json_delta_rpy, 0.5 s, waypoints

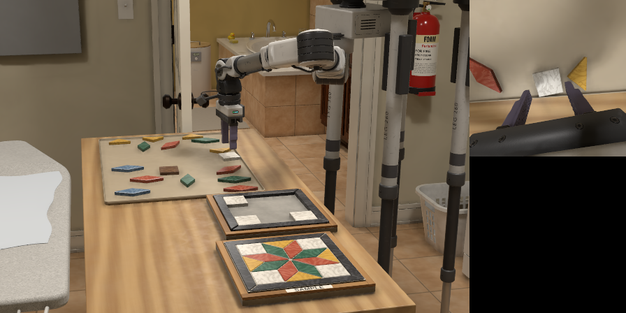R 547 -71 55, 0 0 -100, -9 -100 0, 60. Base. Camera 1436 1832 655, -41 -86 -29, -90 43 0

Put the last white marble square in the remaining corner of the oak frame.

{"arm": {"position": {"x": -0.4, "y": -0.2, "z": -32.5}, "rotation": {"roll": -0.5, "pitch": 0.3, "yaw": -0.5}}}
